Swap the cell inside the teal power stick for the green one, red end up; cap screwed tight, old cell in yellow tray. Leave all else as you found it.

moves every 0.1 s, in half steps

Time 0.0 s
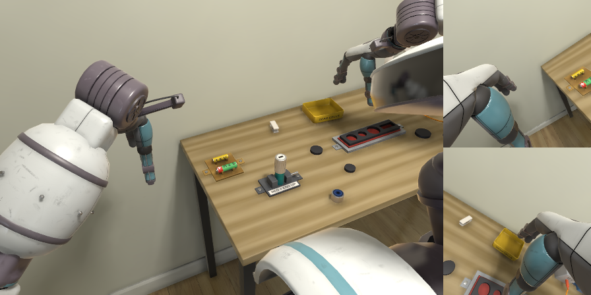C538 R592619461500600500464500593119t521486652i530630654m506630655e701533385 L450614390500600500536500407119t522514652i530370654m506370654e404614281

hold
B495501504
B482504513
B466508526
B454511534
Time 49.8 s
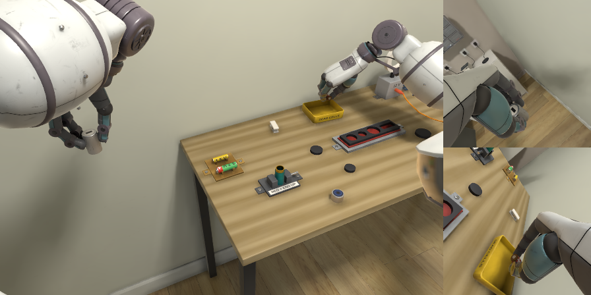C538 R583640490489591541403500474003t522541653i524573655m509556578e675631396 L428594384500600500598500519020t522463653i534423655m509422654e423538280

R501514496
R501524494
R501532494
R501532496
R499532496
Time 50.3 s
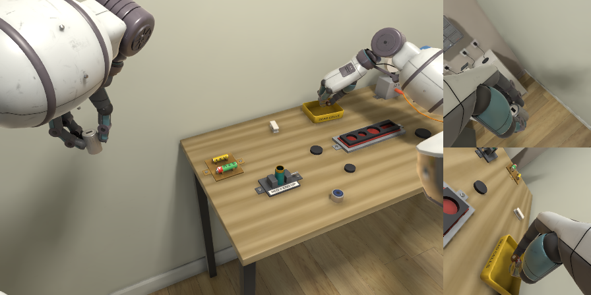C538 R583645489489591541403500474003t522541653i524573655m509556578e676633395 L428594384500600500598500519020t522463653i534423655m509422654e423538280

R501530496
R500526498
R500522500
R500518500
R500512500
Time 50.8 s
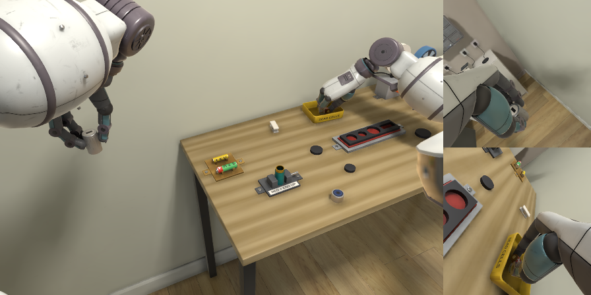C538 R583652488489591541403500474003t522541653i524573655m509556578e677636393 L428594384500600500598500519020t522463653i534423655m509422654e423538280

R500506500
Rt504516495i503484494
Lt501486496
hold
Rt503513496i502487496
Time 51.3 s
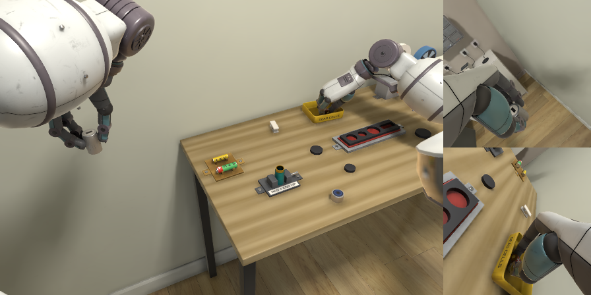C538 R583653488489591541403500474003t522541653i525573655m509556578e677636393 L428594384500600500598500519020t522463653i534423655m509422654e423538280

Rt501505499i501495499
Rt499500500i499500500
Rt500499500i499500500
Rt500499500i500500499
Rt500499500i500501500
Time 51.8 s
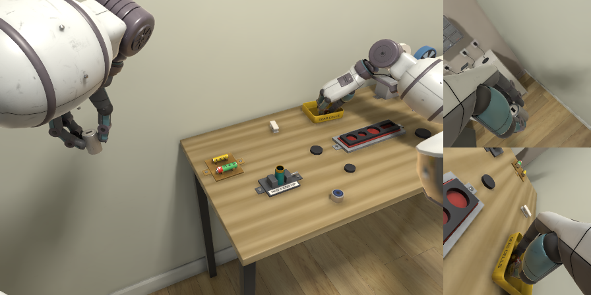C538 R583653488489591541403500474006t522539653i524574655m509556578e677636393 L428594384500600500598500519020t522463653i534423655m509422654e423538280

Rt500498500i500503500
Rt500496500i499506500m500500502
Rm500496505
Rt500499500m500500507
Ri500501500m500500505
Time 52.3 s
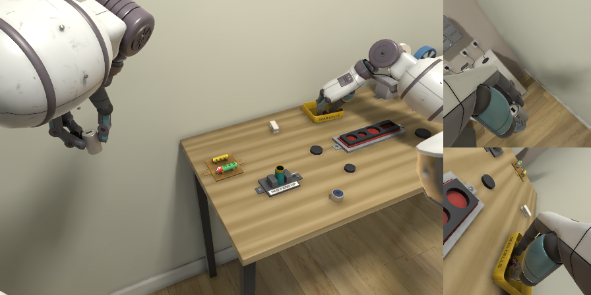C538 R583653488489591541403500474011t522535653i523580655m509553583e677636393 L428594384500600500598500519020t522463653i534423655m509422654e423538280

Rm500501509
hold
Rm500500506
hold
hold
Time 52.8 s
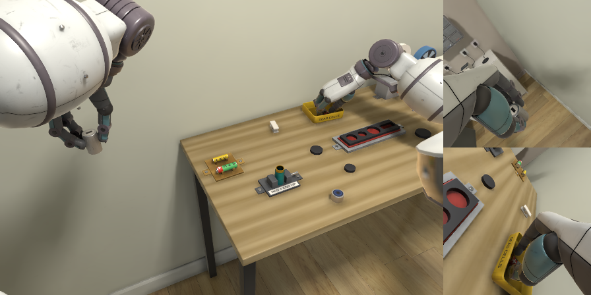C538 R583653488489591541403500474011t522536653i523581655m509554593e677636393 L428594384500600500598500519020t522463653i534423655m509422654e423538280

R498484498500502500500t499498500i499502500
R495466495
R486442489502506498500
R473430482502512498500t500499500
R457418470502518498500e495472515
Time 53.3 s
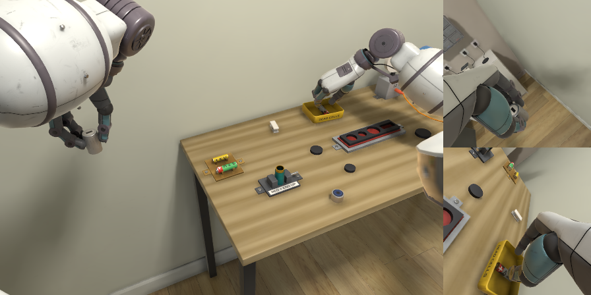C538 R579641485492590542402501480014t521534654i523582655m509554593e676633394 L428594384500600500598500519020t522463653i534423655m509422654e423538280

R445414462502522498500
R436422454502528498500
R427436448504532499500
R420458444504534499500
R412476440504536499500
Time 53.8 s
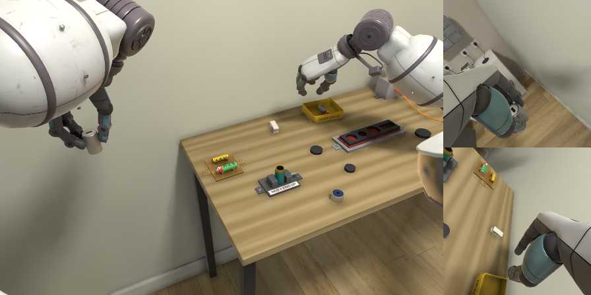C538 R562625473505589545400503506014t521534653i523582655m509554593e671629400 L428594384500600500598500519020t522463653i534423655m509422654e423538280

R407492437504538499500
R404496435504540499500
R404500433504540499500
R406500433506540499500
R405502435507540497500
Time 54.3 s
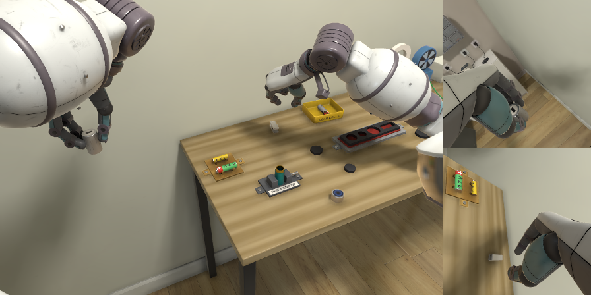C538 R540625457522587544408503540014t521534653i523582655m509554593e650632406 L428594384500600500598500519020t522463653i534423655m509422654e423538280

R405500435505540497500
R403500435505540497500
R404500435505542497500
R403500436505542497500e359486509
R407502437505540497500e371464509
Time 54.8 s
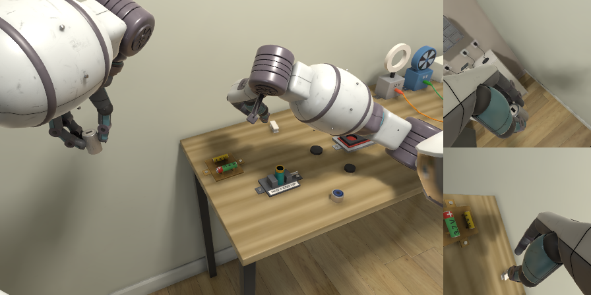C538 R517624440538585537429502570014t521534653i523582655m509554593e617632411 L428594384500600500598500519020t522463653i534423655m509422654e423537280

R417508446505534497500e414414521
R430514452503528497500e447370530 L500500500
R441520461502526498500e456358525
R443540461502526500500e445382511
R441554461502526500500e433410498
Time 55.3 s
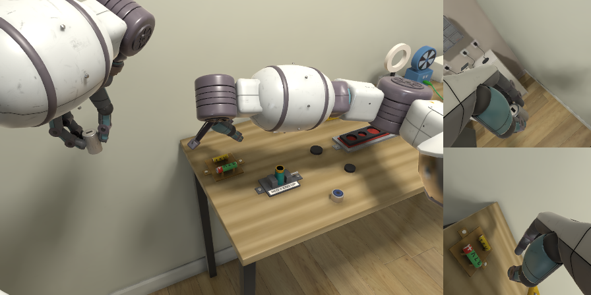C538 R500631429549582529449500586014t521534653i523582655m509554593e599605415 L428594384500600500598500519020t522463653i534423655m509422654e423538280

R444564464500524500500e428438491
R450562467500522500500e432460485
R460554475500518500500e444476486
R471534482502512502500e456484487
R486520489e479496493
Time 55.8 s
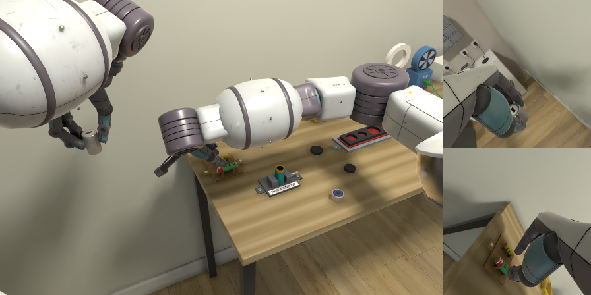C538 R490644422554582522463500593014t521534653i523582655m509554593e583594412 L428594384500600500598500519020t522463653i534423655m509422654e423538280

R495504497 Lt500486496
hold
hold
R506508499e507494504
R510516500e509488504
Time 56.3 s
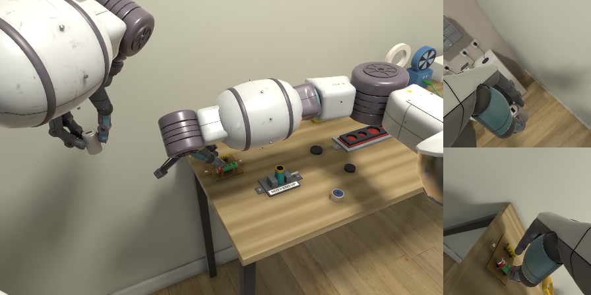C538 R490645421553582522463499593014t521534653i523582655m509554593e583594412 L428594384500600500598500519020t520463653i534424655m509422654e423537280

R516522501e513480505
R516524501500498500500e512472502
R514528501e510476502
R510526502e506482501
R506524501498500500500e500488500
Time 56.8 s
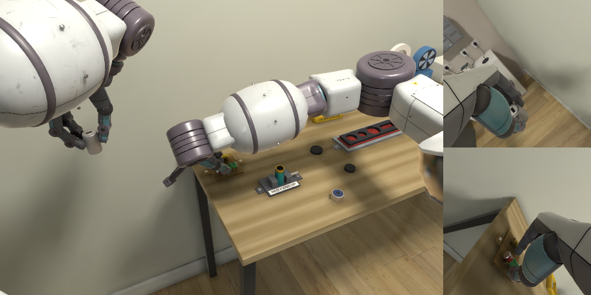C538 R494651422553582522462499592014t521534653i523582655m509554593e585588413 L428594384500600500598500519020t520463653i534424655m509422654e423537280

R504518501e500488500
Re500490500
R500502500 Lt503486496
R500500500
hold
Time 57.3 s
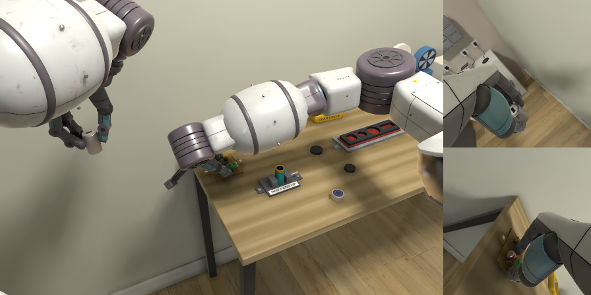C538 R494653422553582522462500592014t521534653i523582655m509554593e585587413 L428594384500600500598500519020t521463653i534424655m509422654e423537280

hold
Rt500505500i500496500
Rt500506500i501494500
Rt500506500i501494500
Rt500505500i501494500
Rt500505500i501494500
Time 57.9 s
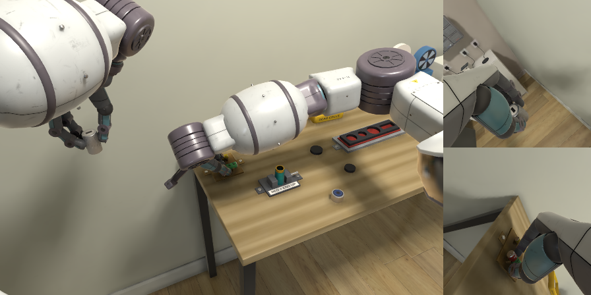C538 R494653422553582522462500592005t521540654i524576655m509554593e585587413 L428594384500600500598500519020t521463653i534424655m509422654e423537280

Rt500502500i500496500
Rt501506498i501494498m500500499
Rt502512496i502488496m500500496
Rt502517494i503484494
Rm500500496
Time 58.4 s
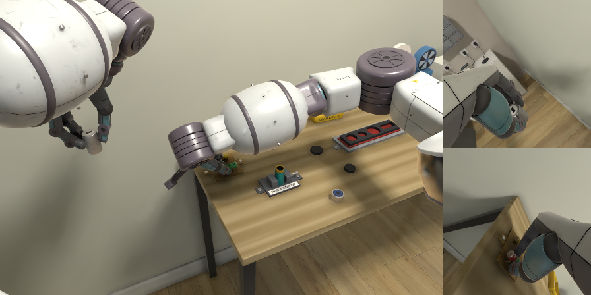C538 R494653422553582522462500592002t522542653i524574655m509554589e585587413 L428594384500600500598500519020t521463653i534424655m509422654e423537280

Rt502517495i503483494m500500496
Ri502483494m500500496
Rm500500496
hold
Rm500500496
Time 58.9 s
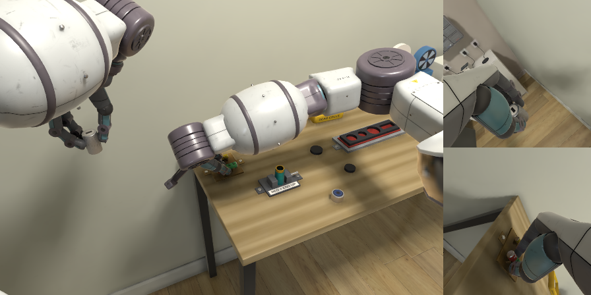C538 R494653422553582522462500592001t521542653i524573655m509555584e585587413 L428594384500600500598500519020t521463653i534424655m509422654e423537280

R500498500
R500490500m500500496e504486501
R502478498500500502500e508470502
R511464498496498507500m500501498e522448503
R519454496491496512500e542434505
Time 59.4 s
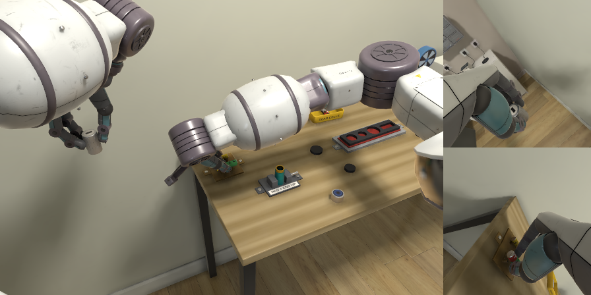C538 R495650421551583521461500592002t521542653i524573655m509555579e587582413 L428594384500600500598500519020t521463653i534424655m509422654e423538280

R530444492488494520500e572432509
R539444488482494527500e593460514
R545440489479492530500e617484517
R547442490477492532500e624500514
R550448488477492532500
